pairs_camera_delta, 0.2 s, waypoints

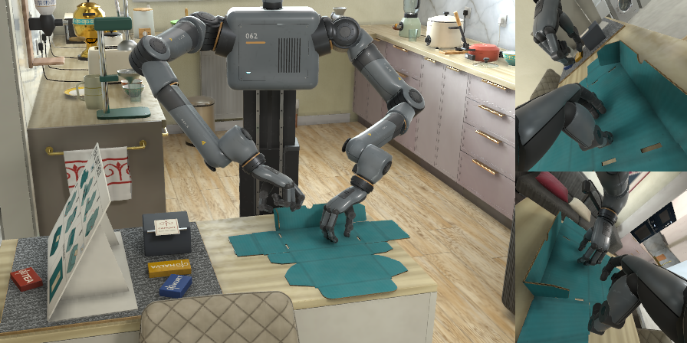R 63 109 1783, 7 99 16, 97 -2 -25, 28, tips 18 16 108, 27 77 109, 6 44 75, -13 40 67. L 220 169 1841, 2 96 28, 92 -13 38, 36, tips 16 -20 124, 26 -73 125, 6 -73 124, -15 -73 121. Base. Camera 1686, 0 -94 -34

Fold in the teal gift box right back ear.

R: position x=-22 y=+29 z=-39 rotation rx=+2.0 ry=+5.5 rz=+1.6 grip=+1 thumb thumb_x=+0 thumb_y=+0 thumb_z=+0 index index_x=+0 index_y=+0 index_z=+0 middle middle_x=+0 middle_y=+0 middle_z=+0 ring ring_x=+0 ring_y=+0 ring_z=+0 | L: position x=+1 y=+14 z=+7 rotation rx=+0.8 ry=+0.3 rz=-1.0 grip=+10 thumb thumb_x=+0 thumb_y=+3 thumb_z=+0 index index_x=+1 index_y=-14 index_z=+1 middle middle_x=+0 middle_y=+1 middle_z=+0 ring ring_x=+0 ring_y=+0 ring_z=+0
